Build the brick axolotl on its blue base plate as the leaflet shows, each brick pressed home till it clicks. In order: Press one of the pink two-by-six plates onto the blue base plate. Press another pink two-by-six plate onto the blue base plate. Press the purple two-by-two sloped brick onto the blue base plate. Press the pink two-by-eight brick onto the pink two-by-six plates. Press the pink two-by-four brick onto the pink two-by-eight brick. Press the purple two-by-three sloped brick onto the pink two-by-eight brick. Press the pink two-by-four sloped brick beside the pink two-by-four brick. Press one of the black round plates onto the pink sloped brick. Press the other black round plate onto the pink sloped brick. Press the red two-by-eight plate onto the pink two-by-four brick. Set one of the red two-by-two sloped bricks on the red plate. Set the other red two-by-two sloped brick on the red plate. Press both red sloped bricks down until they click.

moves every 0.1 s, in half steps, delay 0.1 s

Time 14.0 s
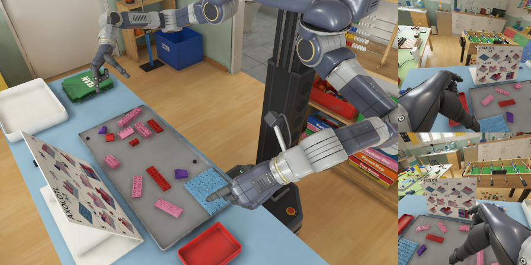C542 R417647481546573449420510441072t515488623i515605624m506544574r490540567l478539560e464632579 L512646365460573555574490567072t515512623i515395624m506456575r490460566l478461560e617632391

R502540500e498542498 L500542502e498542498
R500540500e498542498 L500542502e498542498
R500540502e498542498 L502540502e498542498
R502540502e498542498 L502540502e498542498
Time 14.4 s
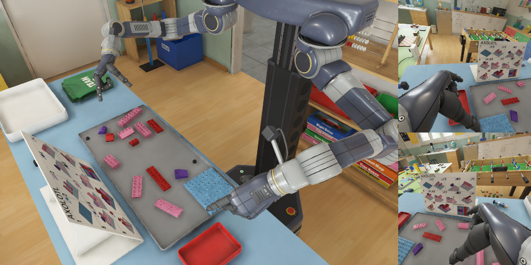C542 R417655481546573449420509441072t515488623i515605624m506544574r490540567l478539560e464639579 L512655365460573555574490567072t515512623i515395624m506456575r490460566l478461560e617639391

R502542502e500544498 L502542502e498542498
R502540502e498542498 L502540500e498540498
R502540502e498540498 L502540500e498542498
R502540500e498540498 L502540502e498542498
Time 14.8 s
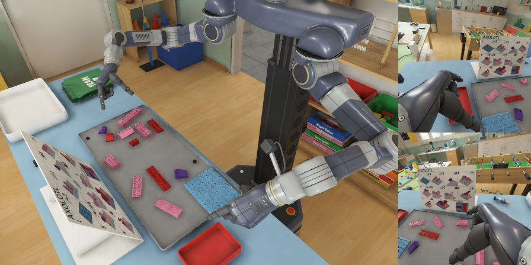C542 R417664481546573449420510441072t515488623i515605624m506544574r490540567l478539560e464649579 L512664365460573555574490567072t515512623i515395624m506456575r490460566l478461560e617648391

R502540500e498540498 L500538502e498540498
R502538502e498540498 L502538502e498540498
R500534502e498538498 L502534502e498538498
R500524502e496530500 L502524502e500530496
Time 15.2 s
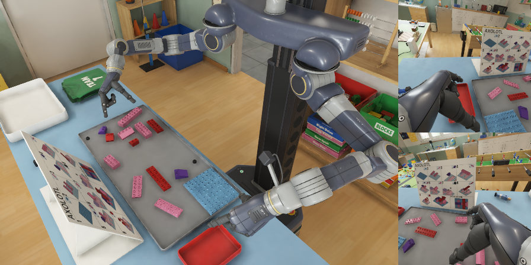C542 R417673481546573449420510441072t515488623i515605624m506544574r490540567l478539560e464658579 L512673365460573555574490567072t515512623i515395624m506456575r490460566l478461560e617657391

R502514502e496516500 L500514502e498516496
Re498506498
L502500500
hold
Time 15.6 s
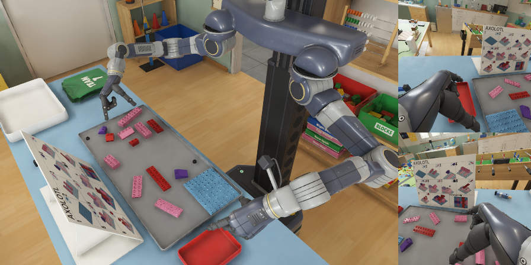C542 R417676481546573449420509441072t515488623i515605624m506544574r490540567l478539560e464662579 L512676365460573555574490567072t515512623i515395624m506456575r490460566l478461560e617662391

hold
Rt500502501i500494502 L495492507498500498500t500498501i500506502
Rt500510501i500484501 L485486514495498494500t500490501i500516501
Rt500512501i500484501 L467488528489496487500t500488501i500516499
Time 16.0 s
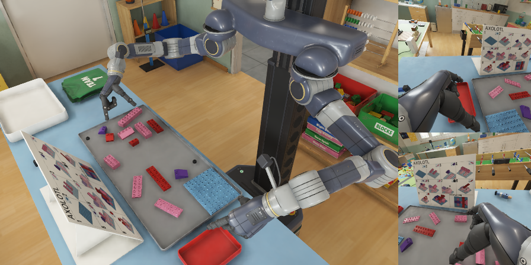C542 R417676481546573449420510441067t515490624i515599626m506544574r490540567l478539560e464662579 L510674366461575554573490567067t515510624i515401626m506456575r490460566l478461560e616660389

Rt500514501i500489500 L450496542484494482500t500486501i500511496
Ri500490500 L437504551480492478500i500510486e458440460
Ri500488500 L429512554475490476500i501511484
Rt500502498i500489500 L428518556475488476500t500500497i501510487
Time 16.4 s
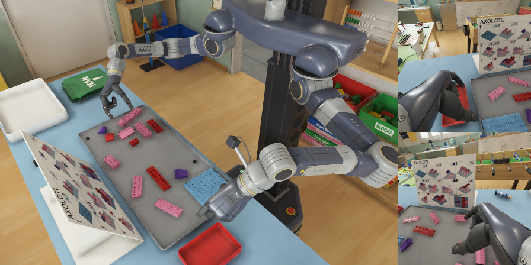C542 R417676481546573449420510441045t515504626i515585626m506544574r490540567l478539560e464662579 L499675374470586542568489572044t515496626i515418617m506456575r490460566l478461560e611651383

Rt500508499i500496500 L428522558475488476500t500496493i501509494
Rt500510500i500497500 L428530558475488476500t501490486i501510499e375450475
Rt500511500 L428536556474488479500t500489484i500505500e362458489
Rt500502500i500494499r500500499l501500499 L430546556474488479500t500490487i500505500e358472503
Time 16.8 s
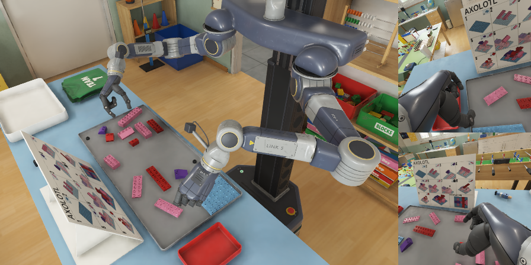C542 R417676481546573449420510441033t515512624i515577626m506544574r490540567l478539560e464662579 L483682386484596523560491580030t516488616i517430608m506456575r490460566l478461560e588639376

Rt500513499i501484497m500500498r500500498l501500498 L433558553476488480500t500491494i500504500e357488519
Rt500503500i499500500m500500501r500501500l501500500 L443566546478490484500t501491498
Rt500510499i500494499m500500499r500501499l500500499 L456570537483494488500t501495499i501502499m500500499
Rt500498500i499509501m500500501r500500501l500500501 L472566523489496491500t501494498i502508497m500500497r500499498l501500498
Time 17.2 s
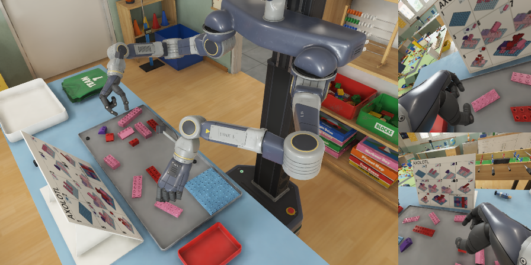C542 R417676481546573449420510441021t515521624i515570625m506544574r490540566l479539559e464662579 L468697396498600503552498585016t517476607i517434608m506456574r490460566l478461560e554637381

L487558511494498497500t501498500i500501500m500501500r500499500l501500500
Rm500500501 L496540504t500497500i499499501m500500501e483516510
L500524502498500500500t500499500i499499501r500500501l500500501
Rt500499500 L502510502t500498500i499498500
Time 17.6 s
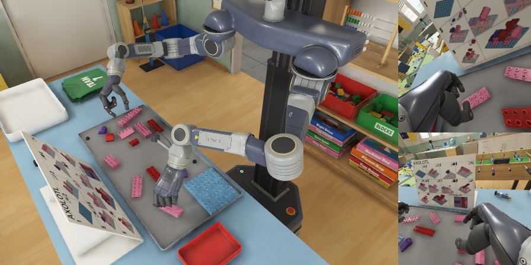C542 R417676481546573449420510441025t515519624i515575625m506544574r490540566l479539560e464662579 L466706398500600500551500586012t517473606i518435608m506457574r490459566l479461559e549641383

Li500499500
hold
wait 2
L504500498
R504498498 L504500496
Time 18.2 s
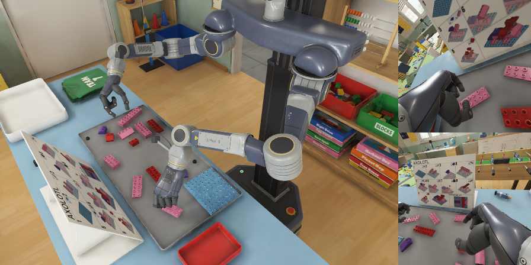C542 R417676481546573449420510441026t515519624i515575625m506544574r490540566l479539560e464662579 L466707398500600500551500586011t517472606i518434608m506456574r490460566l479461560e548642383

L504500496
hold
R502498500
hold
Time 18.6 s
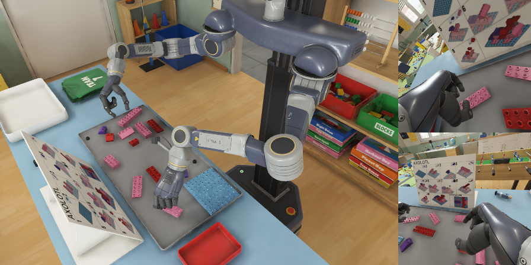C542 R417676481546573449420510441026t515519624i515575625m506544574r490540566l479539560e464662579 L467707397500600500551500586011t517472606i518434608m506456574r490460566l479461560e549642383

hold
L504508502
L504518504502498500500
L504528502
L502530500
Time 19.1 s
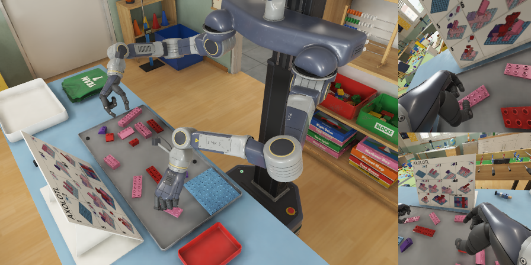C542 R417676481546573449420510441026t515519624i515575625m506544574r490540566l479539560e464662579 L467710398500600500551499586011t517472606i518434608m506456574r490460566l479461560e549643383

L502528500
L502522502
L502516502
L502510500e496502502
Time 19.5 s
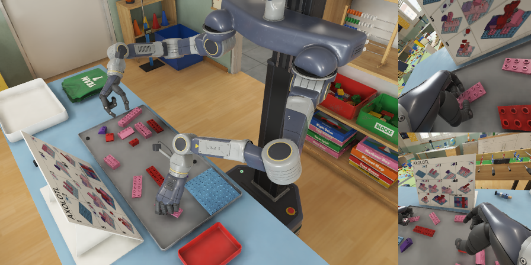C542 R417676481546573449420510441026t515519624i515575625m506544574r490540566l479539560e464662579 L467716398500600500551499586011t517472606i518434608m506456574r490460566l479461560e549647384

Le498496500
L504500500
hold
L502500500
Lt500498500i500502500
Lt500495500i500504500
hold
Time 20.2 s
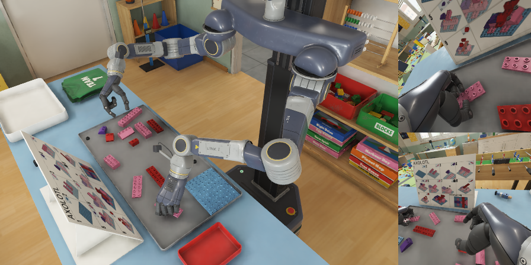C542 R417676481546573449420510441026t515519624i515575625m506544574r490540566l479539560e464662579 L467717398500600500551500586011t517471606i518435607m506456574r490460566l479461560e548647384

Lt500501500i500504501
Lt500499499i500502500
Lt501495497i501505497m500500497r500500497l500500498
Lt501490496i501507496l501500497
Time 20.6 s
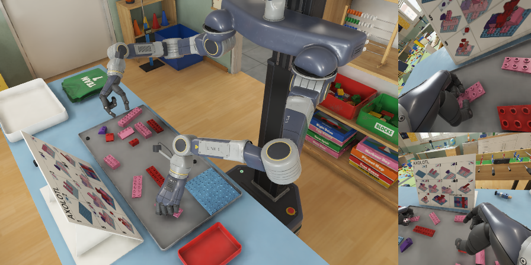C542 R417676481546573449420510441026t515519624i515575625m506544574r490540566l479539560e464662579 L467717398500600500551500586009t517470607i518438608m506456574r490460566l479461559e548647384

Lm500500497r500500497
Lt501492497m500500497r500500497l501499497
Lt501496498i501504499m500500497r500500497
Lm500500497l500500498
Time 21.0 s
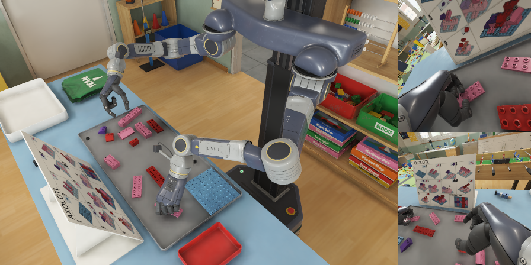C542 R417676481546573449420510441026t515519624i515575625m506544574r490540566l479539560e464662579 L467717398500600500551499586008t517469606i518438607m506456570r490460561l479460555e548647384

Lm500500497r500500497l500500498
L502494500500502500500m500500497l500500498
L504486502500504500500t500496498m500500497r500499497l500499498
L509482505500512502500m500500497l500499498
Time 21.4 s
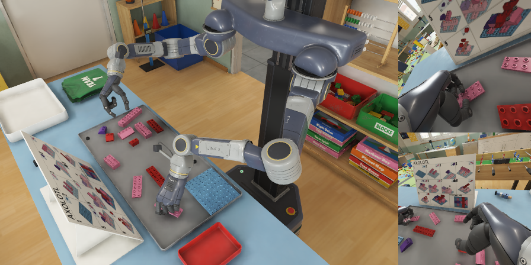C542 R417676481546573449420510441026t515519624i515575625m506544574r490540566l479539560e464662579 L467716398500600500552499585007t518469606i518437608m506456566r490460559l479460553e549646384

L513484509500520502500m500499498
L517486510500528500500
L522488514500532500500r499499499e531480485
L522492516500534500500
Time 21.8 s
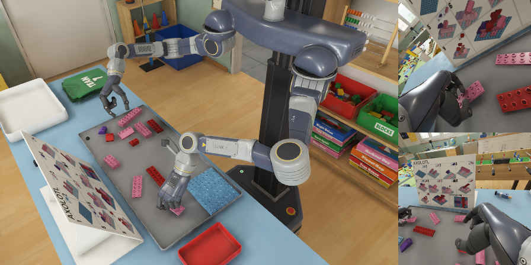C542 R417676481546573449420510441026t515519624i515575625m506544574r490540566l479539560e464662579 L470713400500600500568500574007t517469606i518438608m506455564r490459557l478459552e555643381

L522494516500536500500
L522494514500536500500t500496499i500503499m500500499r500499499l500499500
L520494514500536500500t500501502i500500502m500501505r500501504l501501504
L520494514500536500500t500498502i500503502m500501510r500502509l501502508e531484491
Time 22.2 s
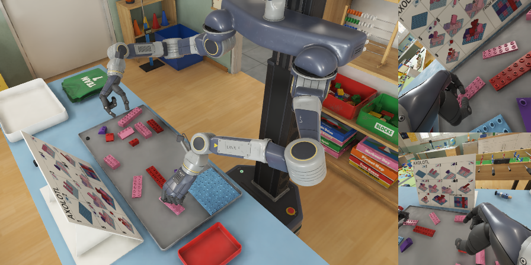C542 R417676481546573449420510441026t515519624i515575625m506544574r490540566l479539560e464662579 L474712404500600500585500552000t518464605i519443606m506456564r490458557l478459552e563641378

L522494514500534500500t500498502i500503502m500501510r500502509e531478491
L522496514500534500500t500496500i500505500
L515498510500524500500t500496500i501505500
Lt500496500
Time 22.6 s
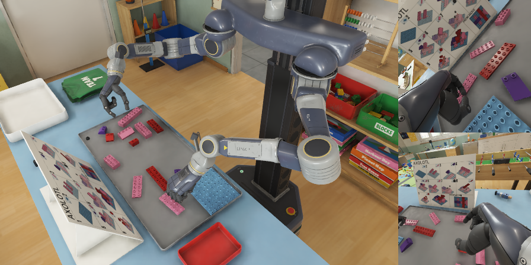C542 R417676481546573449420510441026t515519624i515575625m506544574r490540566l479539560e464662579 L478711406500600499595500532000t518462606i519446608m506457574r490460566l479461560e568638377

Li500503499
L502500500500500500500t500504500i499494500
Lt500511500i498487499
Lt500511500
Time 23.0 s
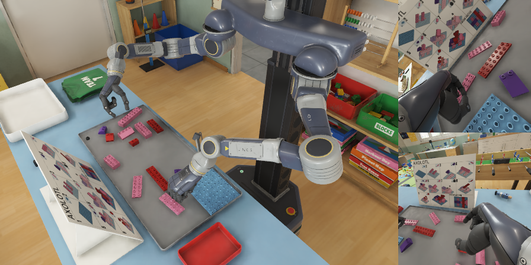C542 R417676481546573449420510441026t515519624i515575625m506544574r490540566l479539560e464662579 L478711406500600499595500530000t518464607i519443608m506457574r490460566l479461560e569637376

hold
hold
Li500499500
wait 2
L502496500
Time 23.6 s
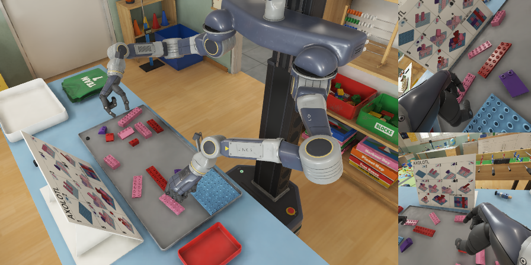C542 R417676481546573449420510441026t515519624i515575625m506544574r490540566l479539560e464662579 L478711406500600499595500530011t518471607i518435608m506457574r490460566l479461560e569637376

L502488500
L502478502
L502476502
L502476500
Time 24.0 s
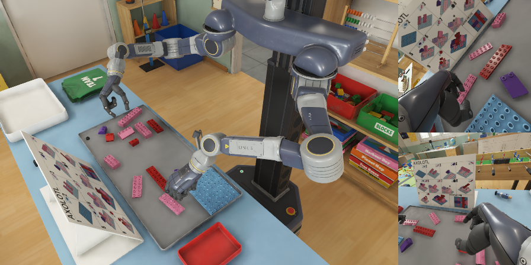C542 R417676481546573449420510441026t515519624i515575625m506544574r490540566l479539560e464662579 L478708407500600499595500530011t518471607i518435608m506457574r490460566l479461560e569636376

L502474500
L502476500
L502486502
hold
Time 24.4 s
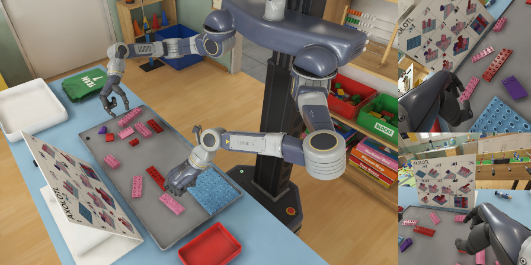C542 R417676481546573449420510441026t515519624i515575625m506544574r490540566l479539560e464662579 L478703406500600499595500530011t518471607i518435608m506457574r490460566l479461560e570633376

hold
L502498500
hold
L500490498500498500500
L498482498500492500500e494488501
L491484495500484502500e482490504
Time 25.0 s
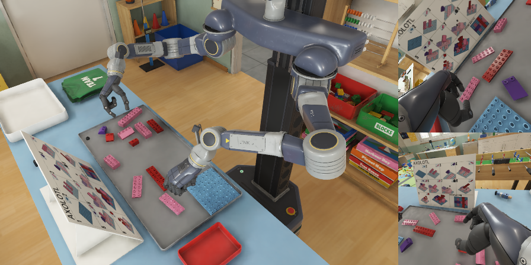C542 R417676481546573449420510441026t515519624i515575625m506544574r490540566l479539560e464662579 L478702406501600499595500532011t518471607i518435608m506457574r490460566l479461560e569631376

L485490492500474502500
L481496488500468500500
L481502488500466500500
L481508490500466500500
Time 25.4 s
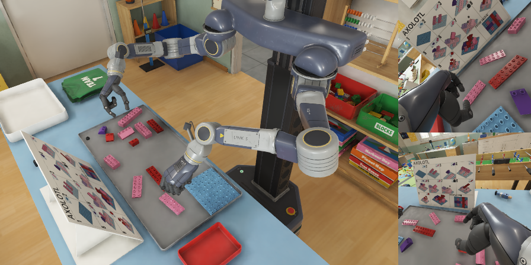C542 R417676481546573449420510441026t515519624i515575625m506544574r490540566l479539560e464662579 L474700405500600500588500547011t518471607i518435608m506457574r490460566l479461560e564632377

L483514490500468500500e459510510
L485518492500474500500
L489522493500480500500
L495522494500486502500
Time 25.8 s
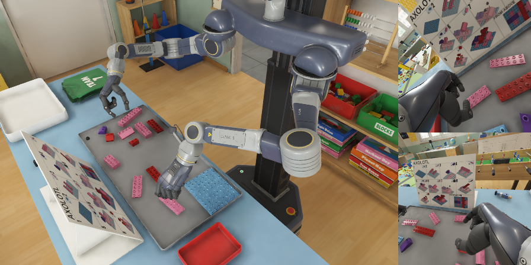C542 R417676481546573449420510441026t515519624i515575625m506544574r490540566l479539560e464662579 L470703402500600500575500567011t518471607i518435608m506457574r490460566l479461560e556634380

L498520498
L500510500500498500500
L502502500
hold
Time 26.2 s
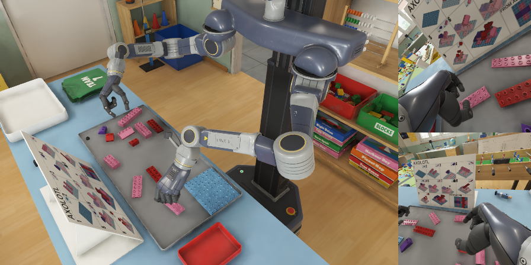C542 R417676481546573449420510441026t515519624i515575625m506544574r490540566l479539560e464662579 L469707402500600500570500572011t518471607i518435608m506457574r490460566l479461560e554638381

hold
L504510500
L504522500
L502530500e496514502
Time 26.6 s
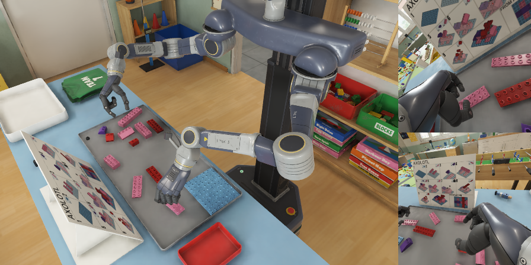C542 R417676481546573449420510441026t515519624i515575625m506544574r490540566l479539560e464662579 L469710402500600500570500572011t518471607i518435608m506457574r490460566l479461560e554639381

L502530502e492514505
L502526502e492514505
L502522500
L502514500
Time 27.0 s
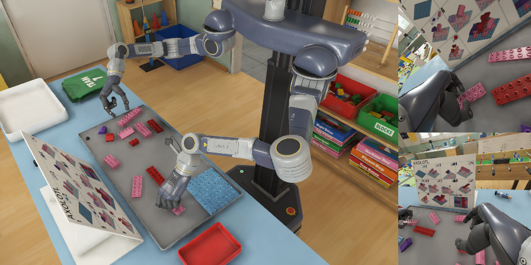C542 R417676481546573449420510441026t515519624i515575625m506544574r490540566l479539560e464662579 L469716402500600500570500571011t518471607i518435608m506457574r490460566l479461560e553642381

L502508500
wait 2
L504500500
hold
Lt500500499
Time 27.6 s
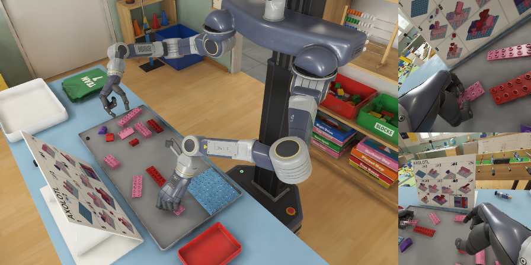C542 R417676481546573449420510441026t515519624i515575625m506544574r490540566l479539560e464662579 L469717402500600500570500572011t518471606i518435608m506457574r490460566l479461560e553643381

hold
Lt500495499i500505500
Lt500495500
hold
Lt500500499i500501499
Lt501496497i501505497m500500498r500499498l500500498
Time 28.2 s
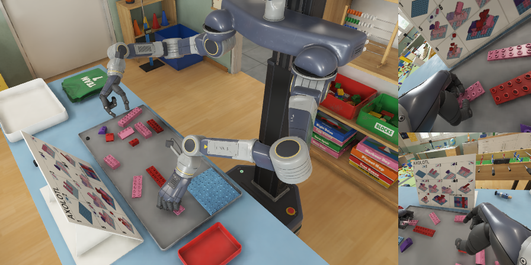C542 R417676481546573449420509441026t515519624i515575625m506544574r490540566l479539560e464662579 L469717402500600500570500571008t517469607i518437608m506457574r490460566l479461560e553643381

Lt501493496i501508496m500500497r500500497l500500497
Lt501491496i501508496m500500497l501500497
Li501509496m500500497r500500497l501499497
Lt501494498i501506498m500500497r500500497
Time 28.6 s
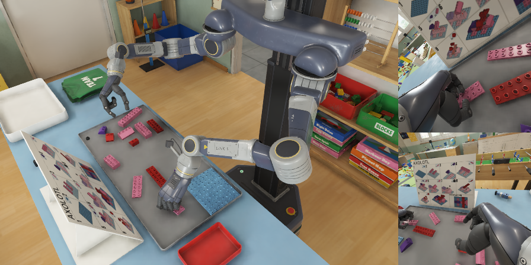C542 R417676481546573449420510441026t515519624i515575625m506544574r490540566l479539560e464662579 L469717402500600500570500571007t517469606i518437607m506457571r490460563l479461557e553643381

Lt501497499i501504499m500500497l500500498
Lm500500497r500500497l500500498
L502496500m500500497l500500498
L502488500498502500500t500496498m500500497r500499497l500499498
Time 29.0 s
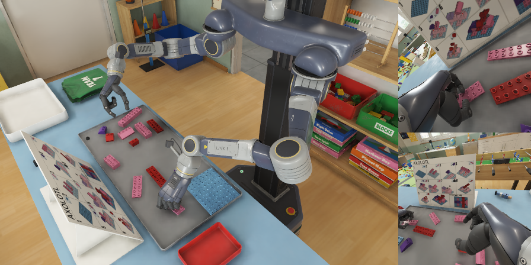C542 R417676481546573449420510441026t515519624i515575625m506544574r490540566l479539560e464662579 L469717402500600500570500572007t518469606i518438608m506457567r490460560l479460554e553643381

L506482503498510500500
L513482509500518500500m500499498l500499499
L517484512500526500500e529482487
L521488512500532500500r500499499l500499499e533478486
